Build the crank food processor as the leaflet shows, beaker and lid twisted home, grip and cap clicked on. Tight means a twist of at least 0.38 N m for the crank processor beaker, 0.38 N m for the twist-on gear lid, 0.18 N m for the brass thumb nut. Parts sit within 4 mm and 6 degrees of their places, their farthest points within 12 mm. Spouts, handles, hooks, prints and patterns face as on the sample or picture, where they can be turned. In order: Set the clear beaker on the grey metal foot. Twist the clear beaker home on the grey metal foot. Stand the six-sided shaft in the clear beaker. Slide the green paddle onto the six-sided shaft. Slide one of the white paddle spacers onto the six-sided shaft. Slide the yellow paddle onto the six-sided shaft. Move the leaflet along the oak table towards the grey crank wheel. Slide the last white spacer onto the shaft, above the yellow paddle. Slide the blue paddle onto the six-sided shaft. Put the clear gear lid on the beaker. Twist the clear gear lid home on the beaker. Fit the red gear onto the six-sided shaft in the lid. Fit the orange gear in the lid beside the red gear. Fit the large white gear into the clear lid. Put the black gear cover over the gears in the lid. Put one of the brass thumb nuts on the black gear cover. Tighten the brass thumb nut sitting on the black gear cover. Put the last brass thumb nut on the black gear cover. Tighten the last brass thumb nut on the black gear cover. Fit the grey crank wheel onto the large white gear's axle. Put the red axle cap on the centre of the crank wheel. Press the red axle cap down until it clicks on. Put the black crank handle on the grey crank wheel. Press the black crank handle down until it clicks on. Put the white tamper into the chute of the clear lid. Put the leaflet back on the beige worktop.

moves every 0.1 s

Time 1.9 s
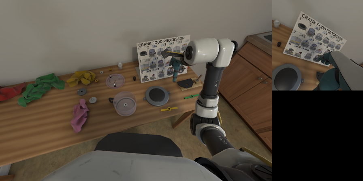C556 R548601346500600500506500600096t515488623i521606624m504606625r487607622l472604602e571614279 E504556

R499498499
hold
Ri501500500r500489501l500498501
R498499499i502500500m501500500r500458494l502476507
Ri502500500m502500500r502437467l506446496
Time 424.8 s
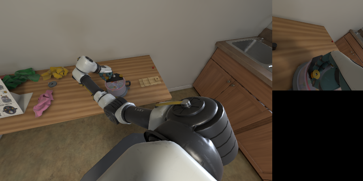C553 R446638381500600500569500572018t514530624i524563625m506562625r490542556l478542551e479607300 E457553

R500498499501544500500
R501497499500534500500
R501497499500519500500m500496498
hold
R501498499500501501500
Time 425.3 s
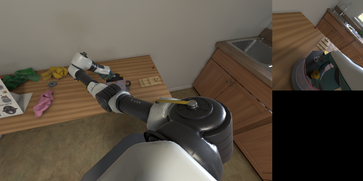C553 R446638381501600500592499540017t514530624i523563625m506562625r489543556l478542551e473593308 E457553

hold
R501498499500498501500t503512497i499494498m500497499
R500498499500484500500t501505499i500498499m500499500
R500498499500469500500t500499500i500501500m500501500
R501498499500458500500t500497500i500503500m500503500
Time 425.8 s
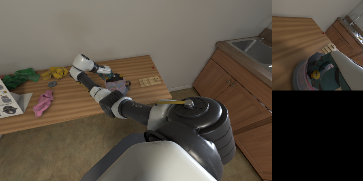C553 R446638381500600500581500558019t515529624i524564625m506562625r489543556l478542551e476600304 E457553

R501498499500451500500i500503500m500504500
R500499498500447500500
R500499498500446500500t499499500
R500498499500445500500
R500498499501445500500m500501500r500498503l500499501
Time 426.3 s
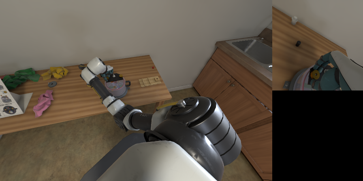C553 R446638381500600499504501600026t514526624i524567625m506566625r489543556l478542551e488617295 E457553

R500498499501445500500t501500500r500498506l501498505
R500499498500445500500r500499505l501499504
R500499498500445500500r500500503l501498504
R500498498499445500500r500500502l501498503
R500498498499445500500r500500502l501499503
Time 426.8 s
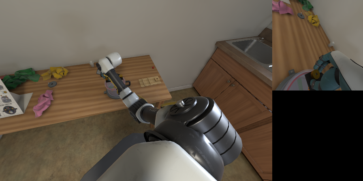C553 R445638381501600501414500551026t515526624i524567625m506567625r490541562l479538557e504619305 E457553

R500498499499445500500r500500502
R500499498499446500500r500500502
R500498498499445500500r500500502l500500501
R500497498499448501500l500500501
R500497499499458501500r500500501
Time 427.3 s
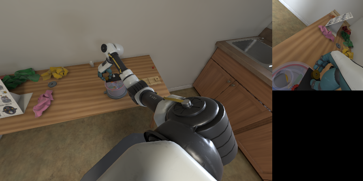C553 R445638381500600500408500461026t515526624i524567625m506567625r490541565l479539559e503604322 E457553

R501498499500467500500
R501498498500471499500
R500497497500478500500
R500497497500488500500
hold
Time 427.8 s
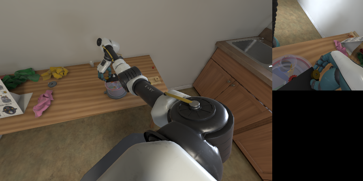C553 R446638381500600500428500430026t515526624i524567625m506567625r490541565l479539559e494587329 E457553

hold
hold
R500498498500502500500t500505500i500495500m501496500
R500498498500504500500
R500498498500505500500t500505500i500495500m500496500
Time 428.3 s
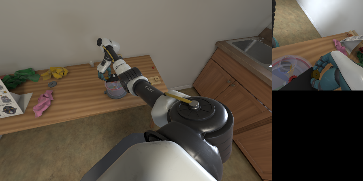C553 R445638381500600500426500433021t515529625i524564626m507565625r490541565l479539559e494588329 E457553

R501498498500508500500t500501500i500499500m500499500
R501499499500518500500t501506498i499497499m500497499
R501499499501528500500t501512496i499494498m500495498r500500497l501501498
R500498498500535500500t502514496i499492497m499493497
R500498498500543500500r500500497l501500497
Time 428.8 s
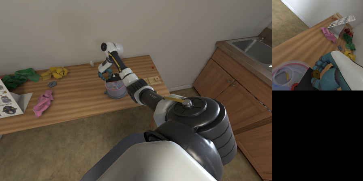C553 R445638381500600500405500470018t515531624i524563625m506564625r490541563l479539557e502602324 E457553

R500498498500550500500i498492497r500500497l501500497
R500498498501552500500
R499498499500553500500i498491498r500500497l500500498
R499498499500553501500r500501497l500500498
R499498499500554500500
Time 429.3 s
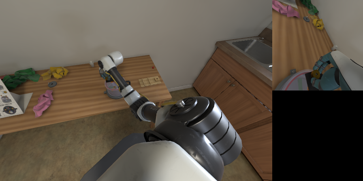C553 R445638381499600499419500559017t515531624i524563626m506563625r490541559l479539554e506618308 E457553

R500498499500554500500t501513496r500501497l500501498
R500498499501553499500
R500498499501554499500
R500498499500554499500
R501498499500554499500r500501499l500501499
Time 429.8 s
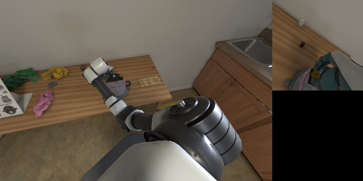C553 R445639381499600499501501600017t515531624i524563626m506563625r490542557l478540552e491618295 E457553

R501498499500554499500
R501498499500554499500
R501498499501553500500
R501498499501548500500
R501498499500544500500
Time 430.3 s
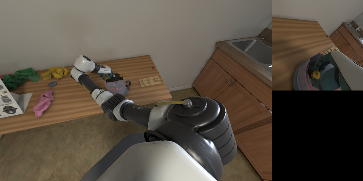C553 R446639381499600500579500561017t514530624i524563626m506563625r490542556l478541551e477603302 E457553

R501498499500535500500
R501497499500519500500
hold
hold
R501498498500483500500t502512497i499494498m500497499
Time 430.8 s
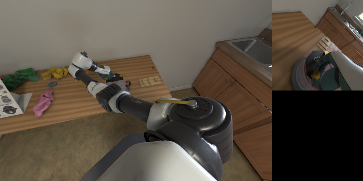C553 R446638381500600500592500540017t514530624i524562625m506562625r490542556l478541551e473593308 E457553

R501498498500466500500t501505499i500498499m500499499
R501498498500455500500t500499500i500501500m500501500
R501498499500451500500t499497500i500503500m500503500
R500498499501447500500t498497500i500503500m500504500
R500499499501445500500i500502500
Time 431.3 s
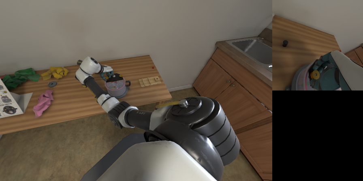C553 R446638381500600499530501595024t515526624i524566625m506566624r490542556l478541551e483612297 E457553

R500499499501445500500m500501500
R500498499501445500500i500502500r500498502l500499502
R500498498500445501500t501500500m500500501r500498506l501498505
R500498498500445501500m501501501l500499504
R500498498500445500500l500499503
